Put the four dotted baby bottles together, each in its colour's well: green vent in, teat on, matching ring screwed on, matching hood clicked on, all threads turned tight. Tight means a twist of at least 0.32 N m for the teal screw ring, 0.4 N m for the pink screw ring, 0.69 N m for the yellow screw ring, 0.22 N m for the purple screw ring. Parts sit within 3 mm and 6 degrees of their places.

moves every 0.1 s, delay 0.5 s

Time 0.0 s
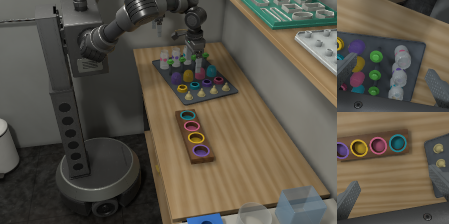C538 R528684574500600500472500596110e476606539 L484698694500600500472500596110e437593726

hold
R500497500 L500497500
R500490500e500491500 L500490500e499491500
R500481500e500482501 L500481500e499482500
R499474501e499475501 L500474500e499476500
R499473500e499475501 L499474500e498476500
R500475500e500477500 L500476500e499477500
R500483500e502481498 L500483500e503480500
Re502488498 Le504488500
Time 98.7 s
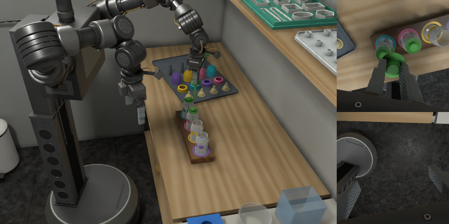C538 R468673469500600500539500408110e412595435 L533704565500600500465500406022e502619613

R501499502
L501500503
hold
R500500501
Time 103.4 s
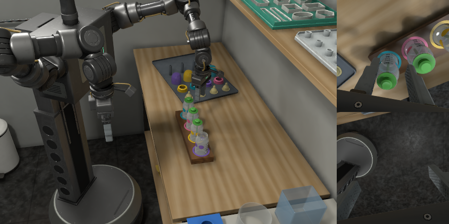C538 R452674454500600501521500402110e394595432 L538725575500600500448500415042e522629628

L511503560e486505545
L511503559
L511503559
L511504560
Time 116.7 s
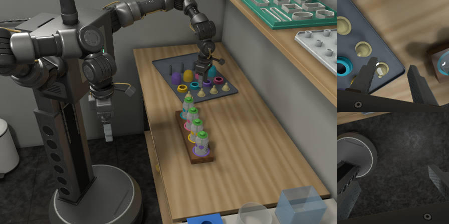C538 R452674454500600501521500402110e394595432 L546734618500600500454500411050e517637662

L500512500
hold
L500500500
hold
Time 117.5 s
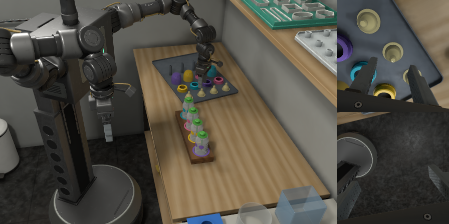C538 R452674454500600501521500402110e394595432 L547748635500600500454500411050e513648675

L500531500
L500527500
L500519500
L500509499
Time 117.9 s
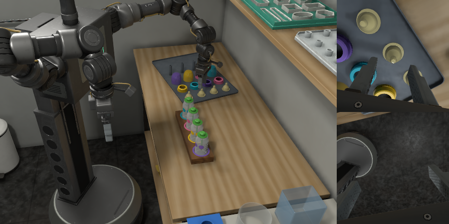C538 R452674454500600500521500402110e394595432 L547751636500600500454500411050e513648675

L499503500
hold
L500500500500500500472
hold
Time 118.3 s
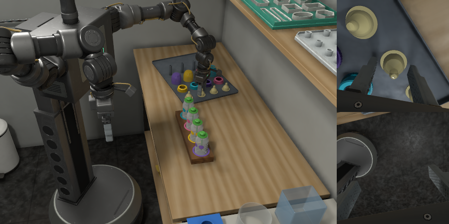C538 R452674454500600500521500402110e394595432 L547762635500600500455500411050e514657672

hold
hold
hold
hold
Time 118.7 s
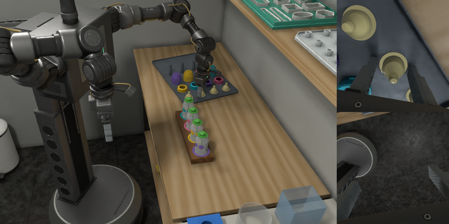C538 R452674454500600500521500402110e394595432 L547763636500600500455500411050e514658672

hold
hold
L500500500500500500495
hold
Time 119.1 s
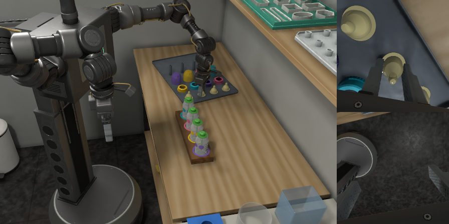C538 R452674454500600500521500402110e394595432 L547763635500600500455500411028e514658672

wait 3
L500489500
L499477499
L497468492
L492466483
L487466472
L483466462500501500500
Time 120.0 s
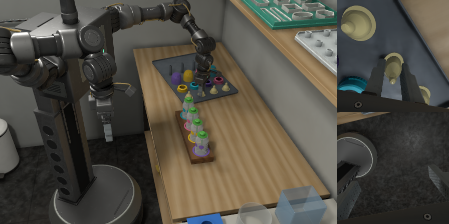C538 R452674454500600500521500402110e394595432 L547763635500600500455500411024e514658672

L481468455e509480476
L480470454
L479471454
L479471453
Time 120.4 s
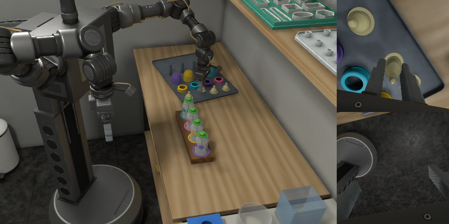C538 R452674454500600500521500402110e394595432 L546753632500600500455500411024e513652673

L479473453e508480463
L480474453500501500500e506473459
L480476453e504474457
L480479455e503481460
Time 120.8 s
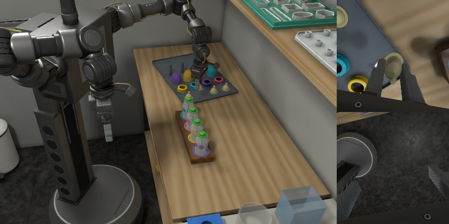C538 R452674454500600500521500402110e394595432 L540740616501600500454500411024e517645666

L483489464e502491467
L488497473
L494507485
L497511493
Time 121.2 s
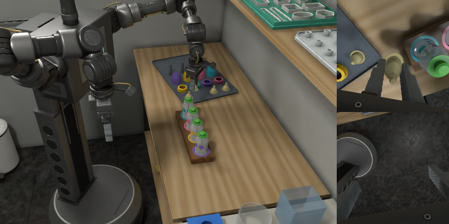C538 R452674454500600500521500402110e394595432 L532729597501600500454500411024e520637652

L499510498
hold
hold
hold
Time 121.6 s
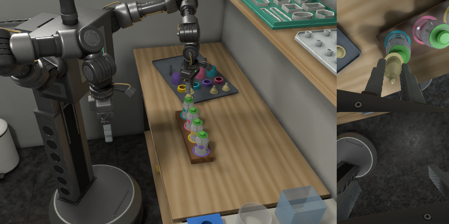C538 R452674454500600501521500402110e394595432 L526724582501600500453501412024e522631638

L500505501
L501510502
L501511501
L501508500
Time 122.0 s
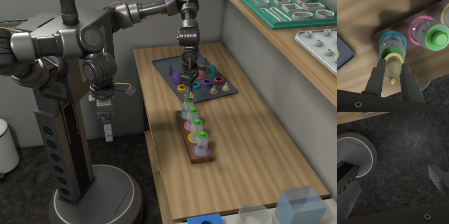C538 R452674454500600500521500402110e394595432 L525727579501600500453500412024e523634635

L500506500
L499506501
L499507501
L500509500
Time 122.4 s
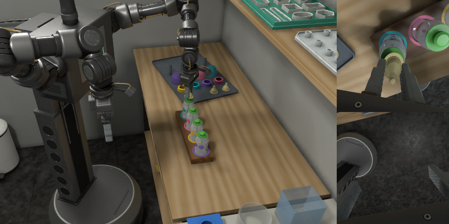C538 R452674454500600501521500402110e394595432 L525729580501600500453500412024e523635635

hold
L501502500500500501512
hold
L499499501500500500500
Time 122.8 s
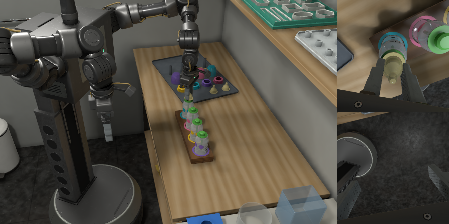C538 R452674454500600501521500402110e394595432 L525731580501600500453500412028e523637635

hold
hold
hold
L500489500
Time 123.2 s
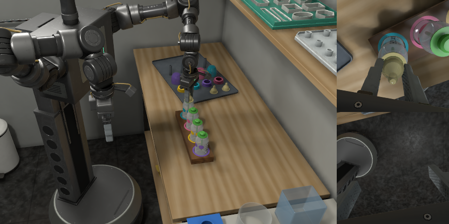C538 R452674454500600501521500402110e394595432 L526733580500600500453500412035e523638635

L500476500500500500508
L500464500
L500460502e491466504
L500466507e490465507
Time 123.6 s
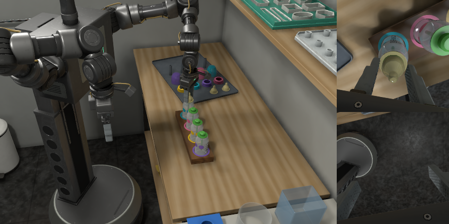C538 R452674454500600500521500402110e394595432 L525733580500600500453500412042e523638635

L501478514e492476514
L503495524e496494523
L505510534e498506531
L506522543e498513537
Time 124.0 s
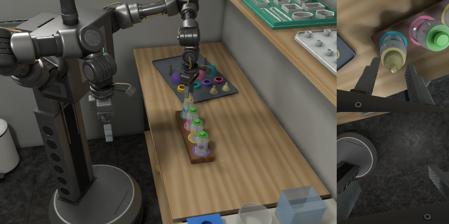C538 R452674454500600500521500402110e394595432 L526725580500600500453500412047e522633636

L505529547e498521541
L505532549e497529544
L505534547e495530542
L506535547e492527538
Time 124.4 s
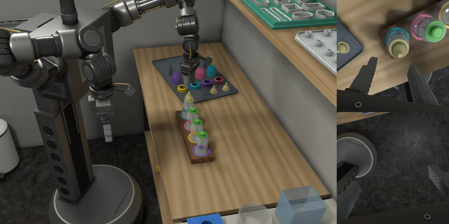C538 R452674454500600501521500402110e394595432 L526716585500600500453500412050e519624641

L505535546e489523537
L505533542
L504531536
L503526525
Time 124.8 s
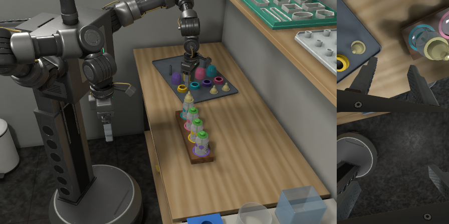C538 R452674454500600501521500402110e394595432 L527726603500600500453500412050e518632657

L501519513
L500510505
hold
L500500500
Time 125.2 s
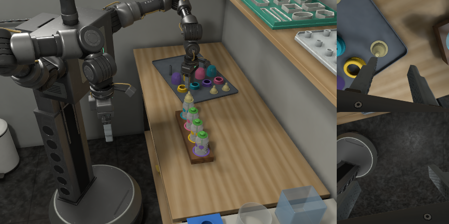C538 R452674454500600501521500402110e393595432 L529740621500600500453500412050e513642672

hold
hold
L500510500
L500521499500501500500e502520499
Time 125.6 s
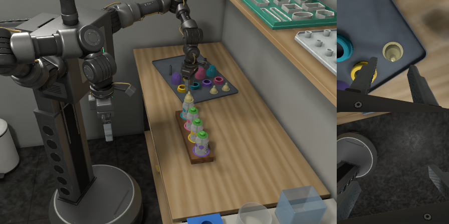C538 R452674454500600500521500402110e393595432 L529748628500600500453500412050e511647677

L500530500e502528498
L500531500
L500527500
L500518500
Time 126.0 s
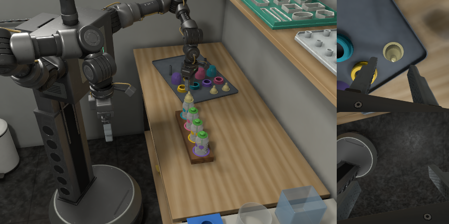C538 R452674454500600500521500402110e393595432 L529749628500600500453500412050e511648677

L500510500
hold
hold
L499500500500500500472
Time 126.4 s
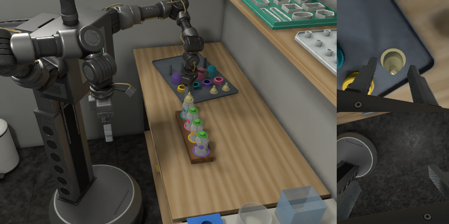C538 R452674454500600500521500402110e393595432 L529760628500600500452500412050e512655676

hold
hold
hold
hold
